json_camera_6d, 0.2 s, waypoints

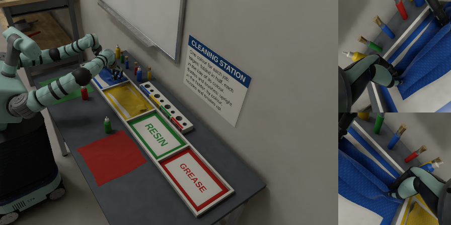R -339 -216 1729, -28 75 59, 78 -18 60, 2, tips 9 29 105, 18 37 104, 3 49 105. L -443 -312 1820, -28 79 54, -78 14 -61, 0, tips 13 -26 105, 18 -39 105, 3 -38 106. Base. Camera 1066, 7 -73 -68
{"right": {"position": [-0.339, -0.216, 1.729], "rotation": [-0.559, -0.631, 0.537, 0.779, -0.178, 0.601], "gripper": 0.002, "thumb": [0.009, 0.029, 0.105], "index": [0.018, 0.037, 0.104], "middle": [0.003, 0.049, 0.105]}, "left": {"position": [-0.443, -0.312, 1.820], "rotation": [0.562, 0.590, -0.579, -0.779, 0.141, -0.611], "gripper": 0.000, "thumb": [0.013, -0.026, 0.105], "index": [0.018, -0.039, 0.105], "middle": [0.003, -0.038, 0.106]}, "base": [0.000, 0.000, 0.000]}

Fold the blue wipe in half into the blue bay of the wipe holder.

{"right": {"position": [-0.339, -0.225, 1.722], "rotation": [-0.560, -0.628, 0.540, 0.781, -0.185, 0.596], "gripper": 0.000, "thumb": [0.013, 0.032, 0.104], "index": [0.018, 0.036, 0.103], "middle": [0.003, 0.049, 0.105]}, "left": {"position": [-0.442, -0.321, 1.811], "rotation": [0.562, 0.590, -0.579, -0.780, 0.146, -0.608], "gripper": 0.000, "thumb": [0.012, -0.031, 0.104], "index": [0.018, -0.037, 0.104], "middle": [0.003, -0.037, 0.105]}, "base": [0.000, 0.000, 0.000]}
